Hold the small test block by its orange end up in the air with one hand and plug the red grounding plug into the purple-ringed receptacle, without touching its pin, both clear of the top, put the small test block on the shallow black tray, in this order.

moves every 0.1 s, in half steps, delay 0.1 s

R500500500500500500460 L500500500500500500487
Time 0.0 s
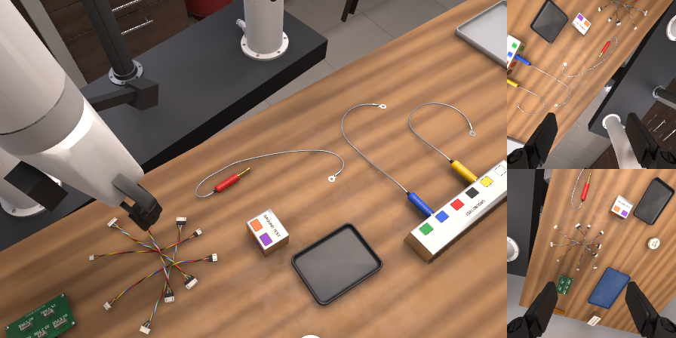C559 R457599298509600502584494446089e353540337 L516583361485599493406489533089e503538468

R500502502502500498460 L498504496498498500500
R500506504504502496460 L495510492496494498500
R499512510509506493460 L489522487490488497500
R497518516517508488477 L482534478482482496500
R498524522522510482500 L475546470475478494500
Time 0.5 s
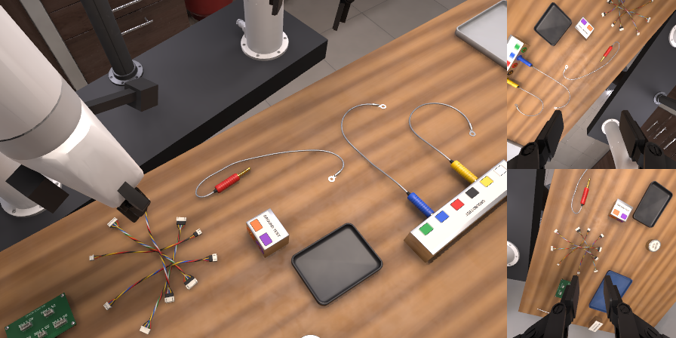C559 R457601300512599506582494443032e351541337 L514585359487598487404491528076e503539469

R498530524524510478500 L471552465473474494500
R499532528526512478500 L470554463471472493500
R499530530528512477500 L470554463471470493500
R499532528528514475500 L468558463469472493500
R499532528528514475500 L468556461469472493500
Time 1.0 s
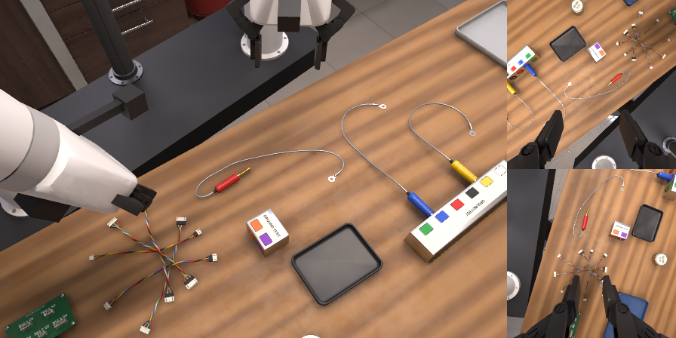C559 R457608306531592525575493434032e342545335 L507598349498593465400501506076e500541477

R499532528528512475500 L470560459469470493500
R499530528528512475500 L466564455469470493500
R499530528526512478500 L464572455469470493500
R499532530526512478500 L461570451469472493500
R498528526526512478500 L459572451469472493500
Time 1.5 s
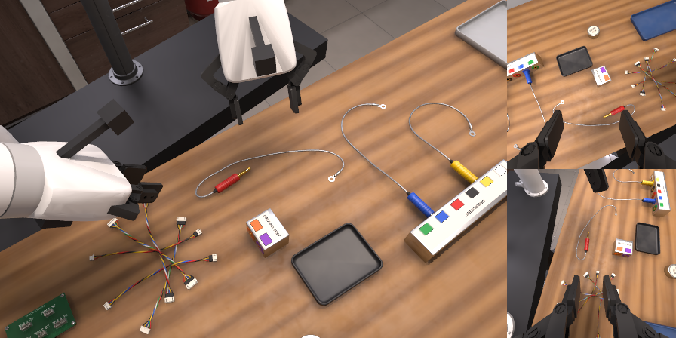C559 R457616313551576541566496425032e331551333 L499614338516581444402505480076e492540474

R498524522522512480500 L462568453469474493500
R500498498500500500500 L505486512508508501500e522500516
hold
L524460526517516509500
R500504500 L495514511
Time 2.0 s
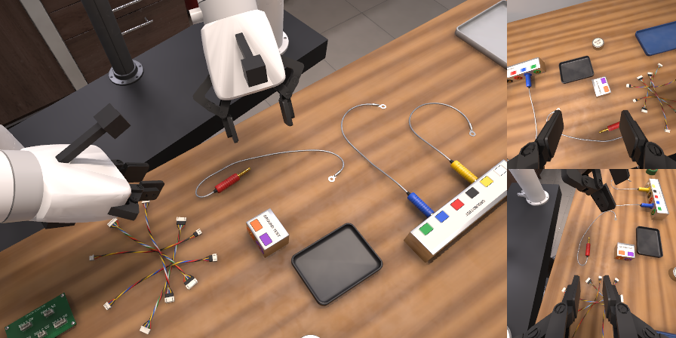C559 R456617314554573542565496424032e329554332 L497616336520578441403506475076e485540468

hold
R498500498500500500500
Re505494510
R500500498e509490515
Re511488515
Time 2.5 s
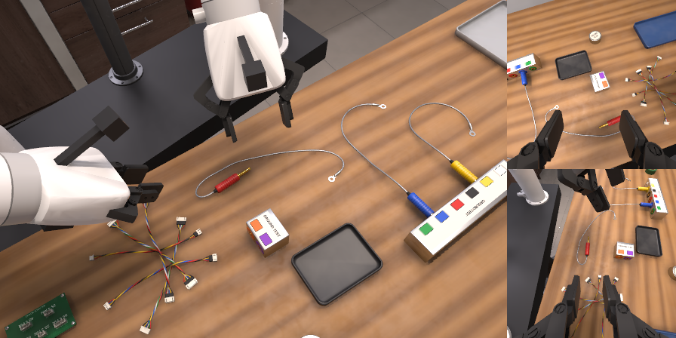C559 R456617314554572542564497423032e329553333 L497617336519579442403506476076e488539469

hold
hold
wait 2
Re505496508
Re519482530
Re535470551
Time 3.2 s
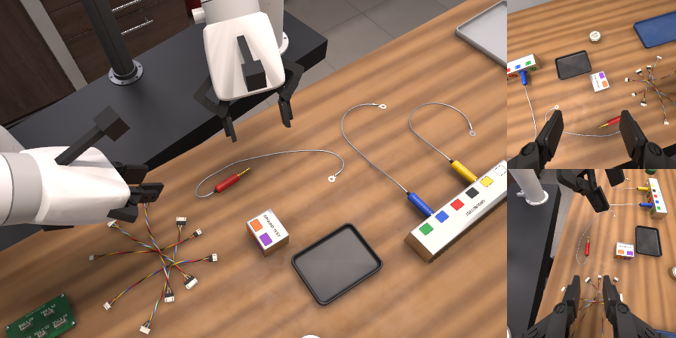C559 R456617314554573542564497424032e331552335 L497617336519579442403506476076e488539469

Re544468560
Re548472560
R500500500e547476558
Re536484541
hold
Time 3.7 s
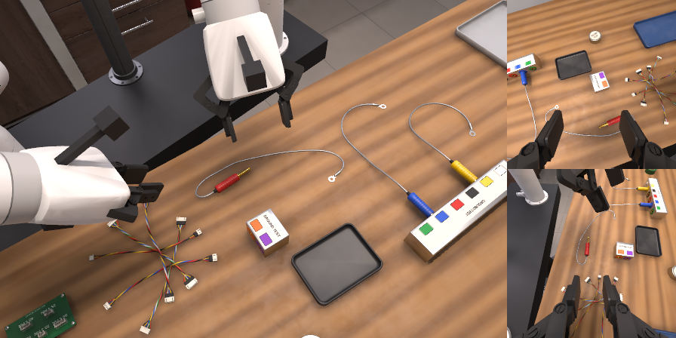C559 R456617314554573542564496423032e341545350 L497617336519579442403506476076e488539469

hold
hold
R500504504504502498500 L498504496496496498500
R499508508507504493500 L495510492492492499500
R497516516513506489500 L487522485486486497500
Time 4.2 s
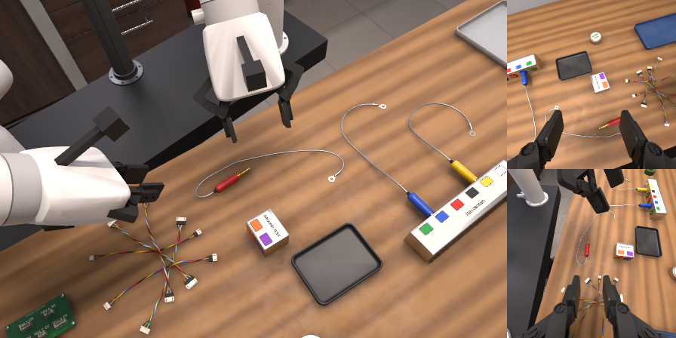C559 R456618314555571543564497423032e343544352 L497617335521578441404506474076e487539468

R500518518517508484500 L484530479480480496500
R498518518517506486500 L473542472475478494500
R499510512511504489500 L473550468473476494500
R499506506506502495500 L479564466475478494500
L489570463479480494500
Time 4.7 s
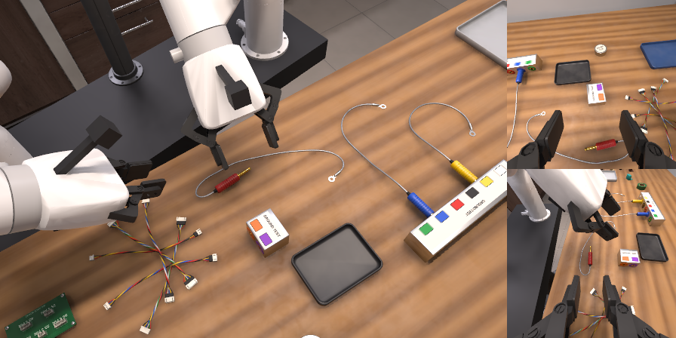C559 R456621318564560548560500420032e340545350 L492626329535565433410503456076e468544460

R500500500 L505570465486486495500
L511562467490490499500
L514544477492494499500
L509528485
L503512494
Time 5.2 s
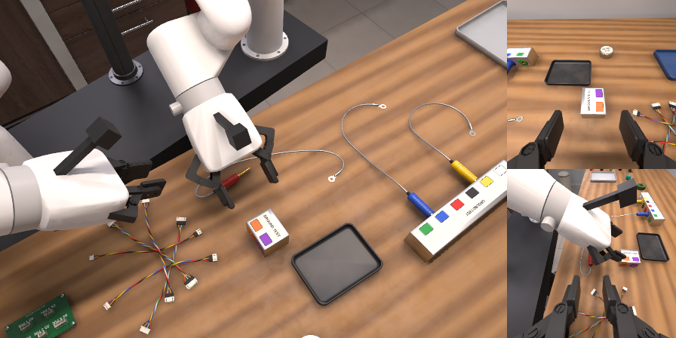C559 R456621318564560548560500420032e340545350 L493641321544557431415500447076e445562445

L504504496498500500500
hold
hold
hold
L500510498
L500520496
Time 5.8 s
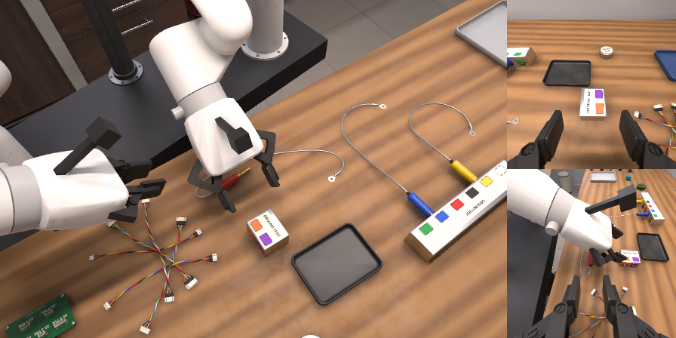C559 R456621318564560548560500420032e340545350 L494642321544556430415500447076e443564443

L501536490502502500500
L504542482
L510548479
L510544477
L512538481
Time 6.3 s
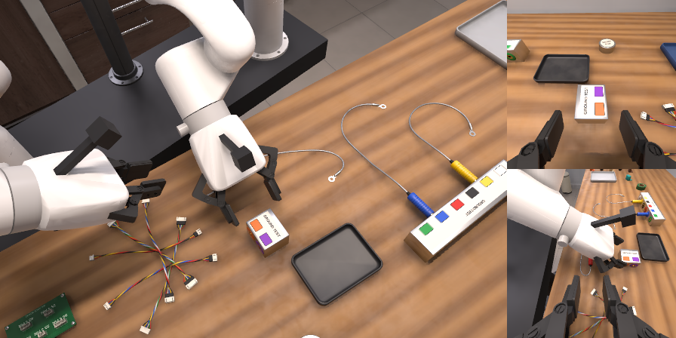C559 R456621318564560548560500420032e340545350 L495651317543557430415500447076e440570436

L511528483
L505518489
L505512493
hold
L500502500
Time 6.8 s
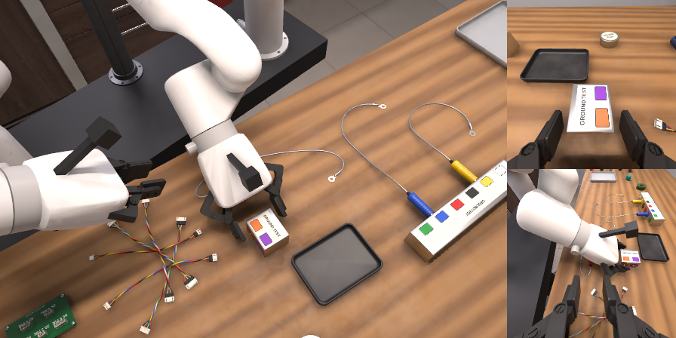C559 R456621318564560548560500420032e340545350 L497657314543557430415500447076e438576429

hold
L500500502500500500460
L500500500500500500460
L500500500500500500460
L500500500500500500460
L500500500500502500490
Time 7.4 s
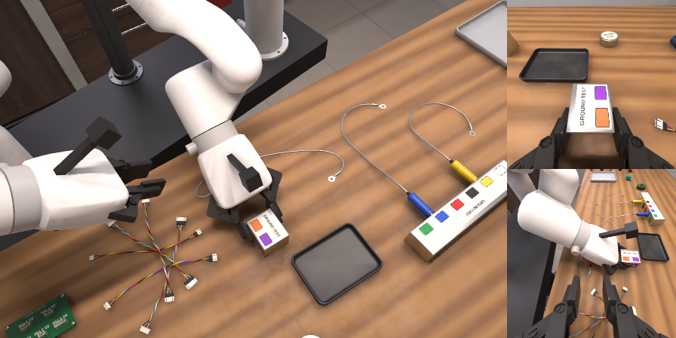C559 R456621318564560548560500420032e340545350 L497658314543557430415500447050e438577429

L500500500500500500490
L500500500500500500490
hold
hold
hold
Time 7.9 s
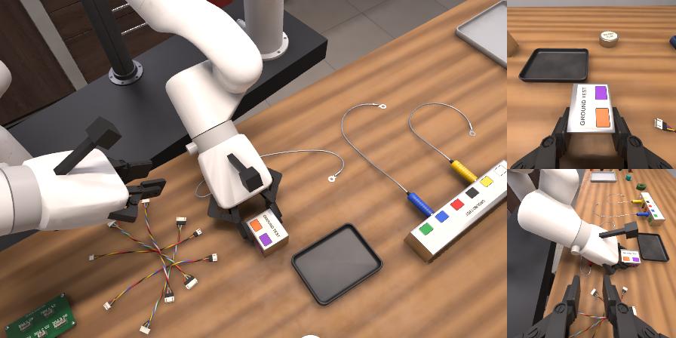C559 R456621318564560548560500420032e340545350 L497658314543557430415500448051e438577429

hold
L500492500500502500500
L500482500
R506508503 L502462500500506500500
R513518511 L504448498500510500500
R526536522 L516436497498516500500
R535546529 L522432496498522500500
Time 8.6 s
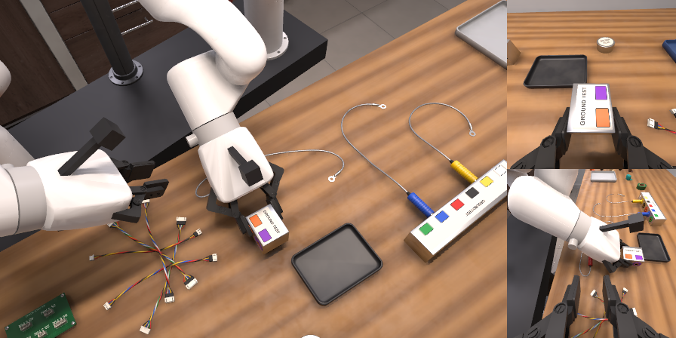C559 R457623319564560548560500420032e341545349 L497652314540557428413501451051e441571430

R545562536 L540436496500526500500
R550568540500502498500 L548440494500530502500e563450462
R548574538 L552452493500530502500e564458456
R543570534 L544458494498526500500e563464460
R536560525 L532470495498520500500e550472473
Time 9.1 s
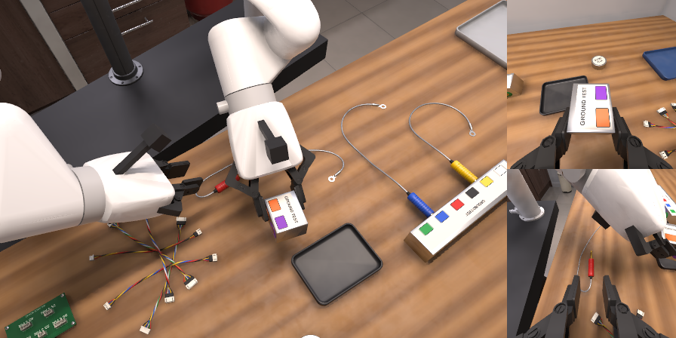C559 R468638328564560548560500420032e357539340 L506637313523557421404500472051e454560424

R528548520 L520478496500512500500e533484483
R519534512 L508488497500506500500e515492493
R513522509
R506510503
hold
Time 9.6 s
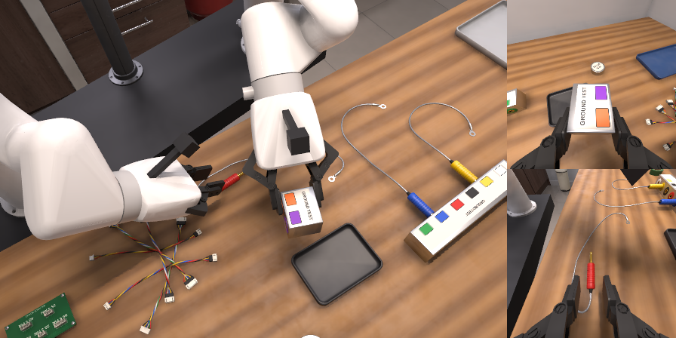C559 R474649332564560548559500420032e374537339 L511633312515557419402500482051e462555421

R500500502
hold
hold
R504506502
R509514505
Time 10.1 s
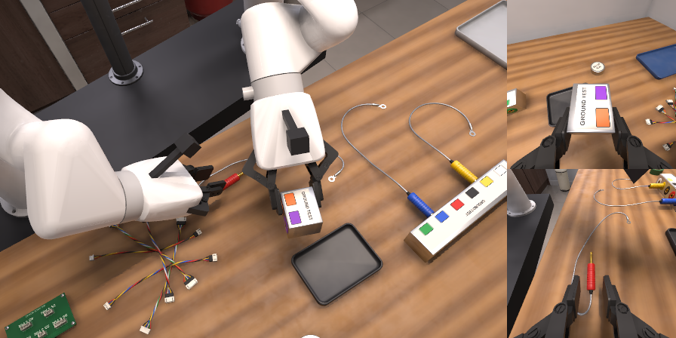C559 R475650333565560548559500419032e375537339 L511633312515557419402500482051e462555421

R513524513
R515530515
R515532513
R513524509
R509514507
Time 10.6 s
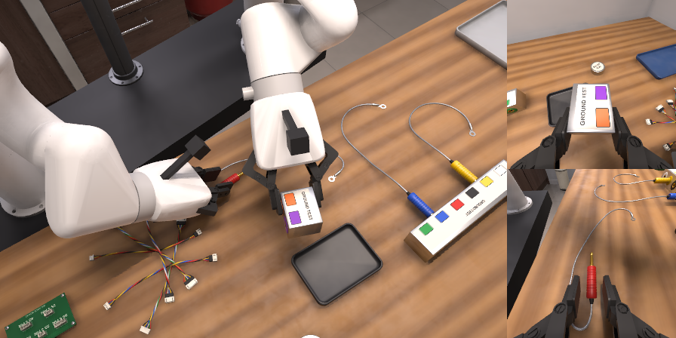C559 R478656335564560548559500420032e384537340 L511633312515557419402500482051e462555421

R505510506
hold
hold
R500500500500500500490
R500502500500500500468
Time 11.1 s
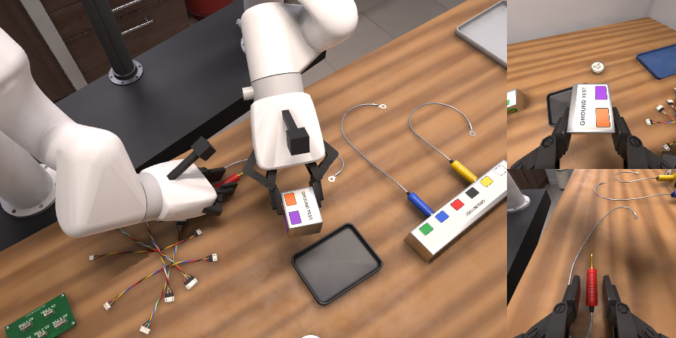C559 R479658336565560548559500420032e388538340 L511633312515557419402500482051e462555421

hold
hold
hold
hold
R500490498500504500500
R500476496502508502500
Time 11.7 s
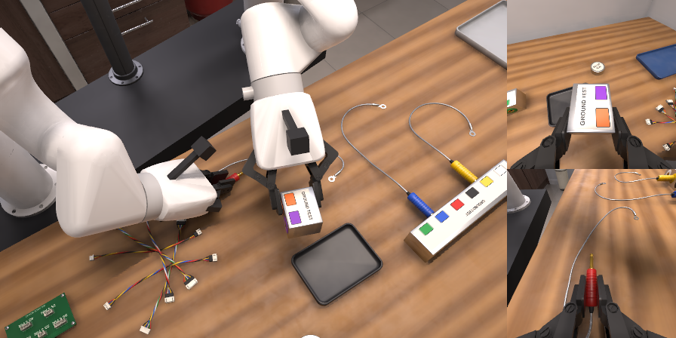C559 R479658337565560548559500420015e388538340 L511633312515557419402500482051e462555421

R501456490504512502500
R502442480506516503500
R504434453508522503500
R504436431508524503500
R504444409510528503500
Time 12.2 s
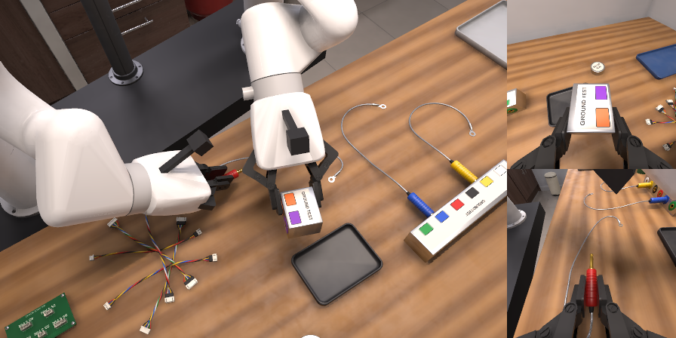C559 R479647332569559542549505413015e375537339 L511633312515557419402500482051e462555421

R505448399511528505500
R506452393511530505500
R509456399510526503500
R517464418508522503500
R527472439506518503500
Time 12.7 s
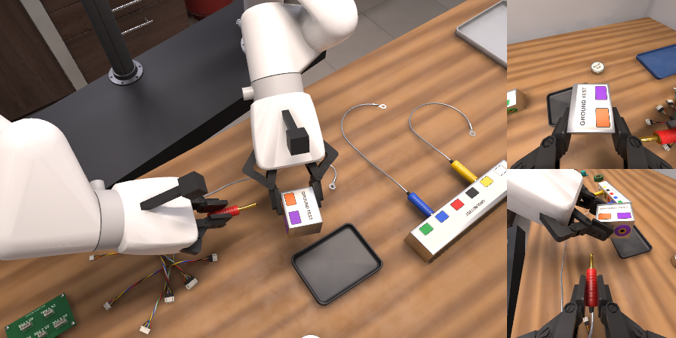C559 R481634308575559530527514405015e369537339 L511633312515557419402500482051e462555421

R531484469
R529494489500506500500
R522496500
R512498503
hold
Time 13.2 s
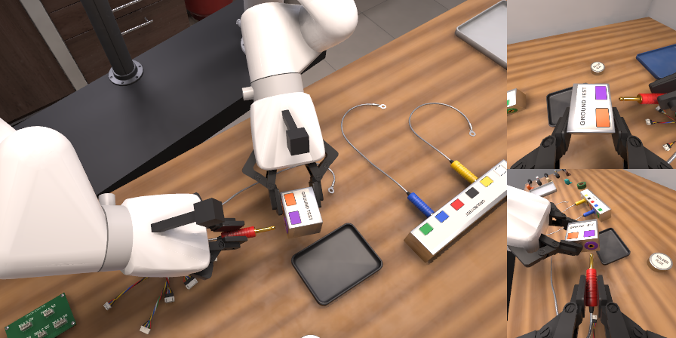C559 R488630300577559525518517403015e374537338 L511633312515557419402500482051e462555421

R502502502
hold
hold
hold
R506500501
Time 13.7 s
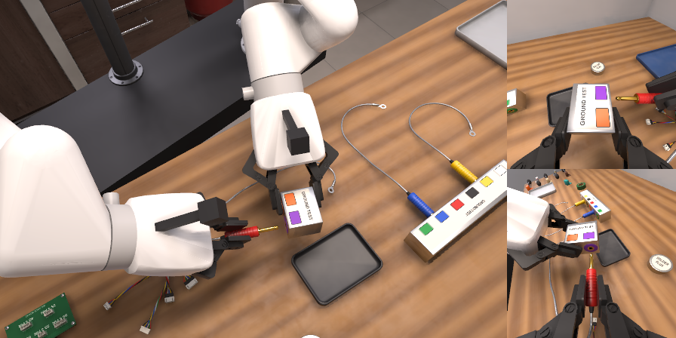C559 R488630299577559524518517403015e375537338 L511633312515557419402500482051e462555421

R512500505502498498500
R517500507
R514500503500500498500
R514498501
R514502503
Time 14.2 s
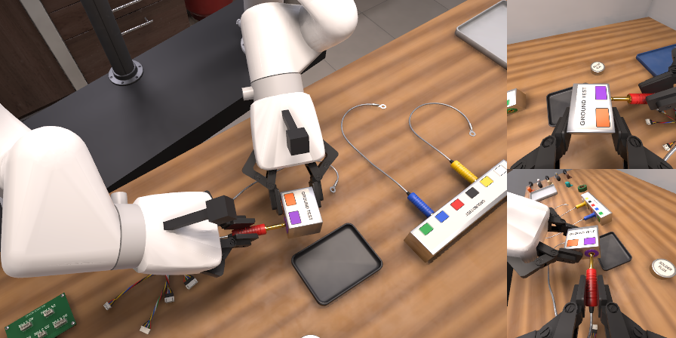C559 R491630300577558525519517403015e378537338 L511633312515557419402500482051e462555421

R516500505 L496498500498502500500
R516500505508500499500 L492498499498504502500
R514500503543500506500 L488498499498506502500
R516500499581500513500 L482498496498508502500
R516502497604500517500 L476498496
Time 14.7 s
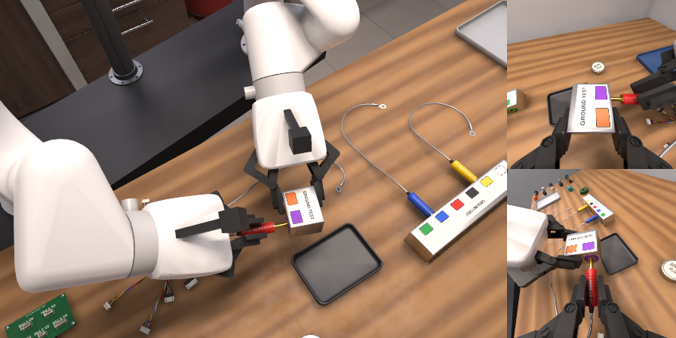C559 R494630300576555535517535408015e383537338 L511633312514557419402500482051e462555420

R518504500608500516500 L476498496500508502500
R518506502608500516500 L474498496500510502500
R518504502596500515500e603566442 L475498494498510502500
R517500509526500504500 L469498495
R517490512449500489500 L467496495496510500500
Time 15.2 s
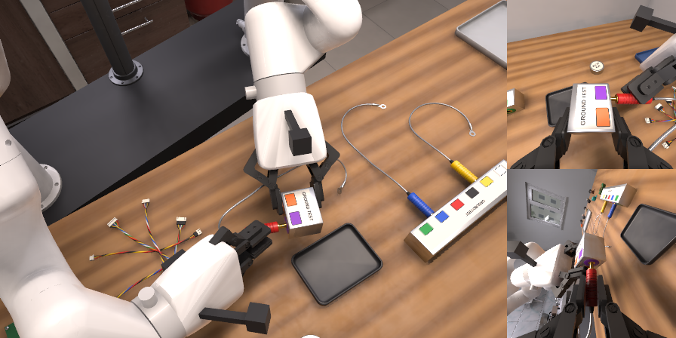C559 R496632299569520569506594467015e411549326 L511633312513558419401499483051e463555420

R518484516402500479500 L468494497496512502500
R516488519392500478500
R514490519392500478500
R514490519404500479500
R515494515475500492500
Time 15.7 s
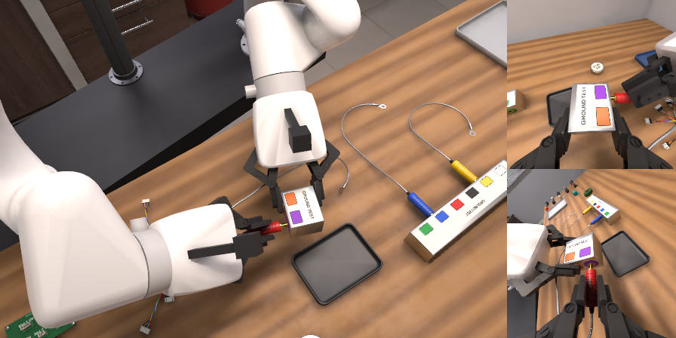C559 R497630301575554537517538409015e390539337 L511633313513557419401499483051e462555420

R519498506553498507500
R520502500600498515500
R518502502608500516500 L467498493
R518504504608502516500
R518504504596502515500 L467498493
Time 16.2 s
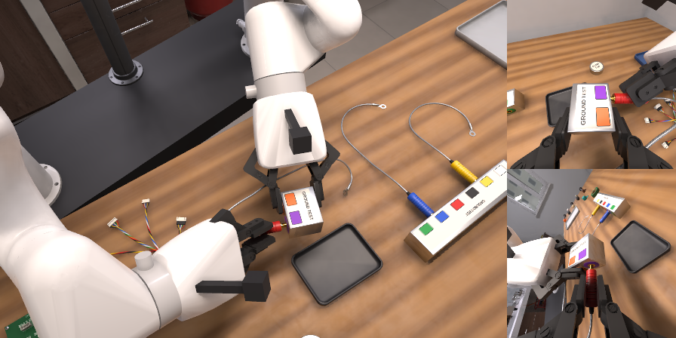C559 R497631300571535561511580441015e402543333 L511633312513557419401499484051e463555420

R517500511526500502500
R517490514449500487500
R518482518402500479500
R516488519394500480500
R514490521394500478500
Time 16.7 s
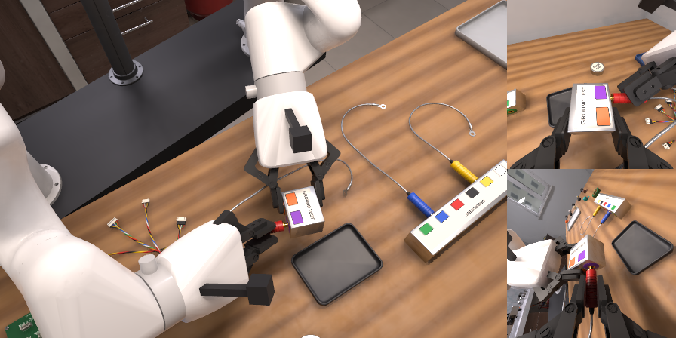C559 R498631300572542555514569429015e403544332 L511633313513556418401499483051e462555420

R514490521402498479500
R514492519432498486500
R515494515469498493500
hold
hold
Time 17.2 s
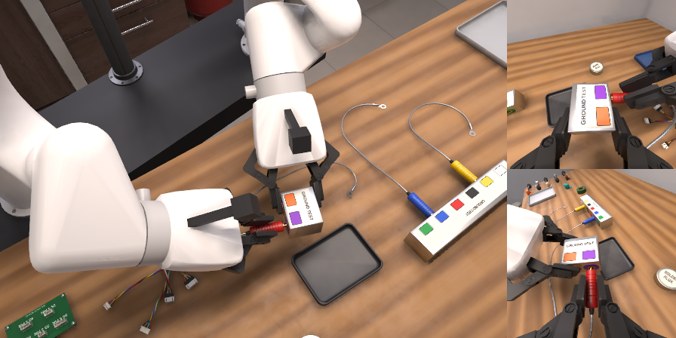C559 R498630301578558525518518403015e384537338 L511633312513557419401499483051e463555420

hold
hold
hold
hold
hold
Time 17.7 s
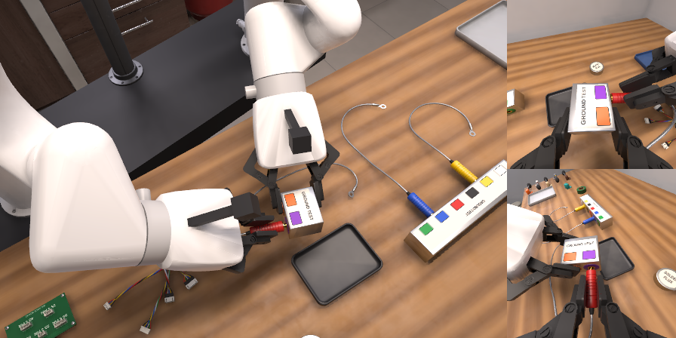C559 R498630301578558525518518403015e384537339 L511633312513557419401499483051e463555420

hold
R517496509538498503500
R516498505575498509500
R516500501598498515500
R514500505588500514500e604536474
R517496511524500502500
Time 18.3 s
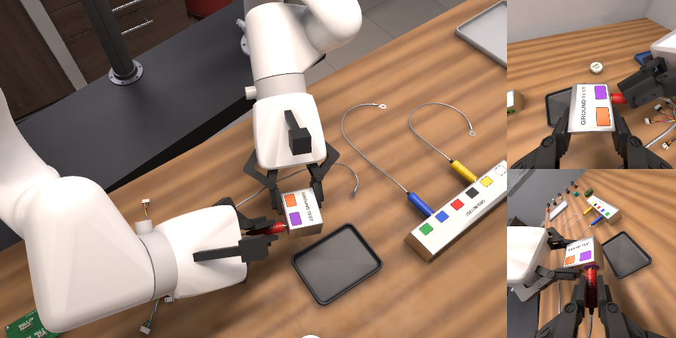C559 R498631300573548547516556419015e395540336 L511633312513557419401499484051e463555420

R517492514453500488500
R516486521410500480500
R514492519414498482500
R513494513477498492500
R517498507549498506500
